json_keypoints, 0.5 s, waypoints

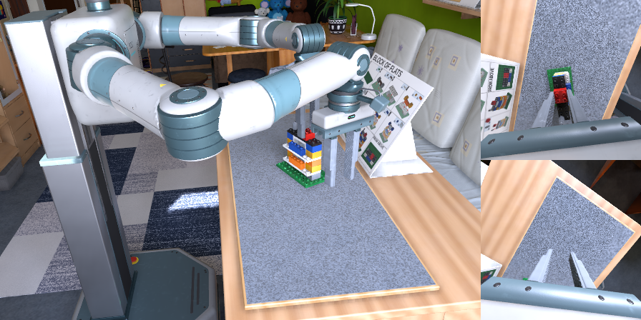R 611 -435 162, 0 1 -100, -91 -40 0, 43. L 600 -160 153, 0 -1 -100, -92 -39 0, 30. Base. Camera 360 -1202 630, 4 88 -47, 100 -8 -6
{"right": {"points": [610.8, -436.0, 281.8, 639.5, -422.5, 161.8, 581.6, -448.2, 161.8]}, "left": {"points": [599.5, -159.5, 273.1, 576.6, -170.1, 153.1, 622.9, -150.2, 153.1]}, "base": [0.0, 0.0, 0.000]}

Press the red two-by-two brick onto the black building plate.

{"right": {"points": [611.1, -436.0, 282.2, 639.8, -422.6, 162.2, 581.9, -448.2, 162.1]}, "left": {"points": [599.9, -158.6, 275.5, 571.0, -171.5, 155.5, 629.1, -146.5, 155.5]}, "base": [0.0, 0.1, 0.000]}
